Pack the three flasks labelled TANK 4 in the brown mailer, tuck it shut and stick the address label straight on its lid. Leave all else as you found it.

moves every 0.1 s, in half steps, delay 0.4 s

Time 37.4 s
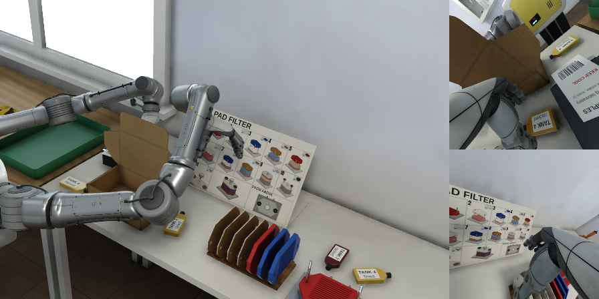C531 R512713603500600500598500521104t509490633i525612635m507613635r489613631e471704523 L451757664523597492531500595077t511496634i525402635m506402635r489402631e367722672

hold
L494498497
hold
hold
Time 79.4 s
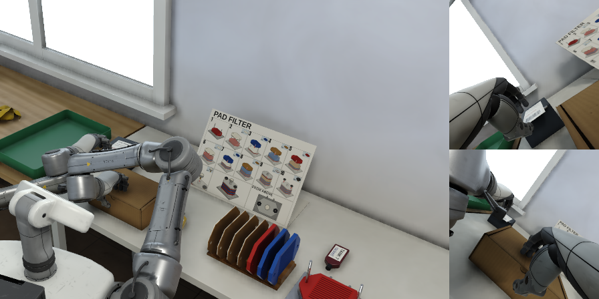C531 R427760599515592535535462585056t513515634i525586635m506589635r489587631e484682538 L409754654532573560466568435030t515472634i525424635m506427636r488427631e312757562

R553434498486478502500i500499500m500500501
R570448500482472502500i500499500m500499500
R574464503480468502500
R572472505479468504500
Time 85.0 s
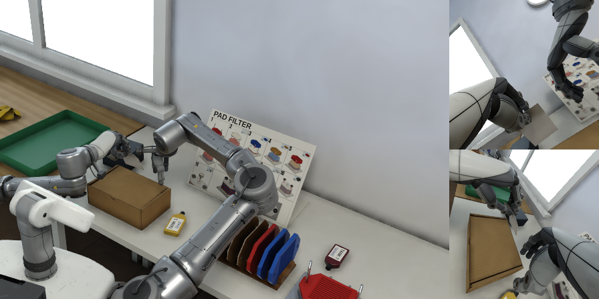C531 R465736600500600500479500598050t513518634i525584635m506584635r489584631e534684515 L437729614537570561463571440000t518456633i525443635m506444635r488449630e327747573

L500498498t498488496
L500502498500502500500t497490496i499505498m500505497r500499500
L502512504500508500500t497494498i499503499m500504498r500499501
L503522510500514502500t496496499i500502500m500503499
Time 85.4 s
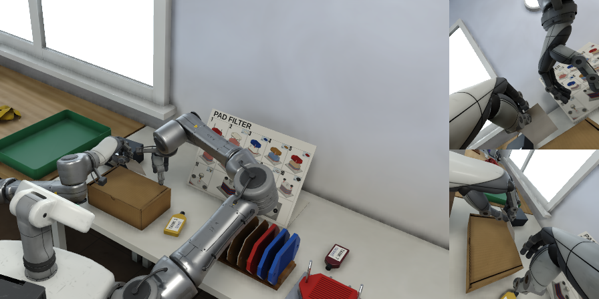C531 R465736600500600500479500598050t513518634i525584635m506584635r489584631e534684515 L438730613537570560463571440000t518456633i525443635m506444635r488449630e328747573

L503528510500514502500t497498499i500501500m500502499r500499501
L503530504500510500500t497499500i500501500
L497532494t498499500
R496500500500498500500 L490532481t498499500
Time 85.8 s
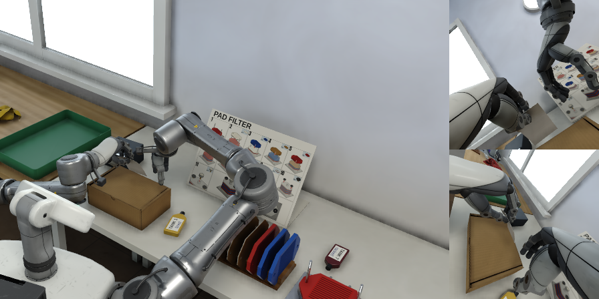C531 R465736600500600500479500598050t513518634i525584635m506584635r489584631e534684515 L438732614540571558459571442000t517456633i525443635m506444635r488448631e326749572

R478512513494494499500 L485534474502502500500t498499499m500501499
R456528533490488497500 L483536474t498499499
R435542551487484494500 L485540478t499499500e482530480
R425548557483482494500 L490540483t499499500i500500499m501500500e486528482
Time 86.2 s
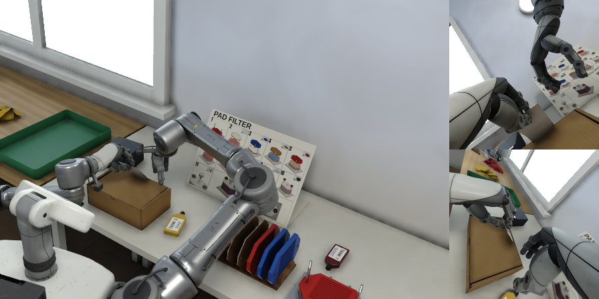C531 R465736600500600500478500597050t513518634i525584635m506584635r489584631e534684516 L437740612542571557457571444000t517458634i525442635m506445635r488447631e323754569

R429546550484482496500 L494534487t499499500e492526485
R445542540488486497500 L497526492t499499499e495520489
R469540522494492497500 L501514494t499499499m499500500
R485540506 Lt499499499
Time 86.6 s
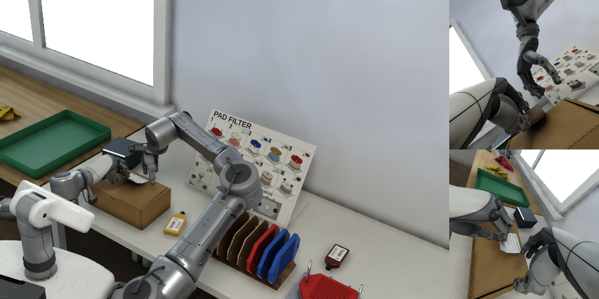C531 R453744609504599489468511594050t513518634i525584635m506584635r489584631e521690529 L435748609543570557456571445000t517458634i525443635m506445635r488447631e319760565

R493528491502498500500 L502498496t499499500i500500501
R492514483 L502498496
R494510485
R499510492
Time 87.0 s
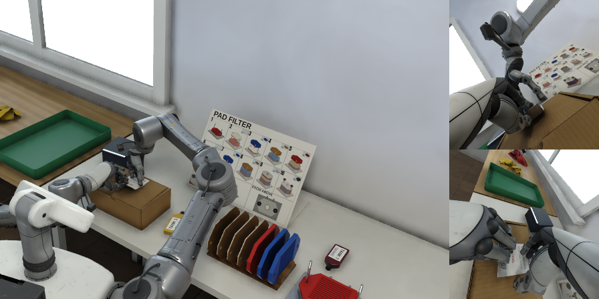C531 R445754615507598484462518591050t513518634i525583635m506584635r489584631e510698537 L434752608543571557456571445000t517459634i525442634m506444635r488447631e318763563

Rm500500501 Lt500501500i500497500m501496501r500495501
Ri501502501 Lt499507500i500491500m501489501r500491500
Lt498511500i500487500m500485500r500482500
Ri501503501m500501501 Lt498511500i500489500
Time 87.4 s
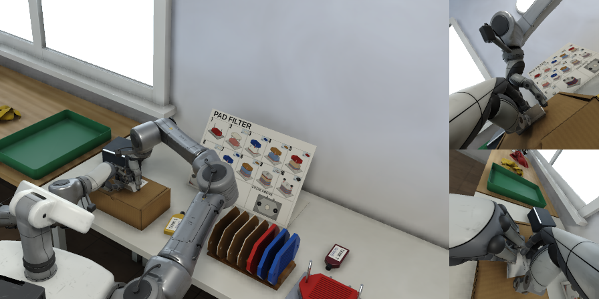C531 R443754613507599485461516591049t513518634i524582635m506583635r489584631e511698537 L434752607543571557456571445000t517459634i525442636m506444635r488447631e318763563

Lt499509500r500489500
Lt499507500
Ri501503501
Ri501504501 L498498500498498502500
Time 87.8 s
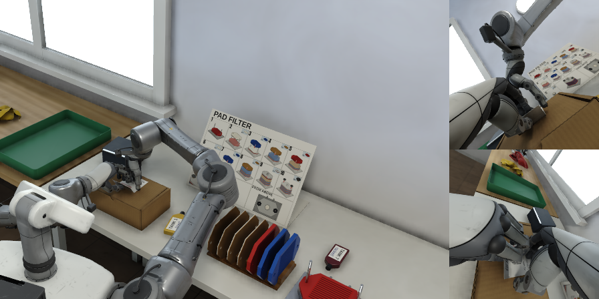C531 R444754613506599485461516591049t513518634i524582635m506583635r489584631e511698537 L435752607543570556456571445022t515468634i525430635m506430635r488430631e318763563

L498498502491498505500
L500498502485496510500
Rm500501501 L502496504478492515500t500501500
Ri502505500 L502496504474492519500
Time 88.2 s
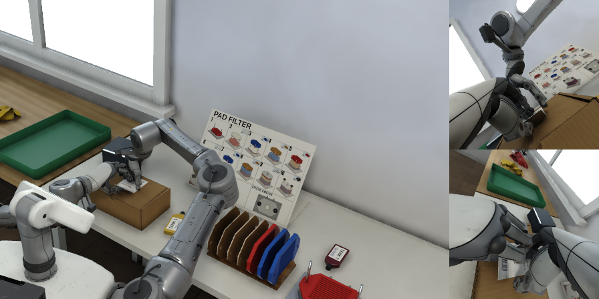C531 R444754613506599486461516591049t513518634i525582636m506583635r489584631e511698537 L435752607542571556456570444027t515472634i525429635m506429635r488427631e318763563

L502496504471492521500
L500494502471492521500t500499500
Rm500502501 L495494493471492521500e523438525
L490492483472494519500
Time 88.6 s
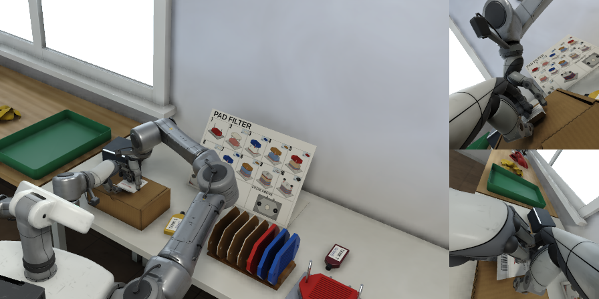C531 R444754613506599485461516591049t513518634i525582635m506583635r489584631e511698537 L435752608531584544452554431028t515473634i525428635m506429635r488427631e322754568

Ri500506501m500503501 L484490470474498517500t500501500
Rm500504501 L480490463476500515500
Ri499507501m500505501 L484494470480500512500t500500501
L490498481487500508500t500499500
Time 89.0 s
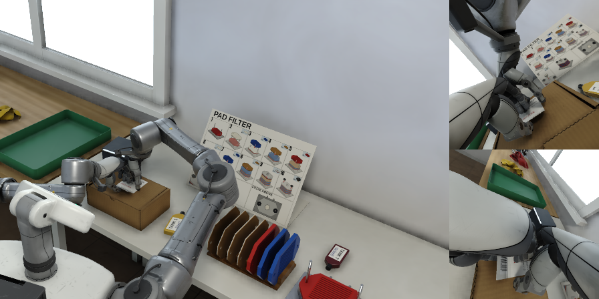C531 R443754613506599485461516590048t513518634i526582635m507582635r489584631e511697537 L433753607518594530450535420025t515470634i525428635m506429635r488427631e327743573

L495500489491500505500
Ri499506500
hold
hold
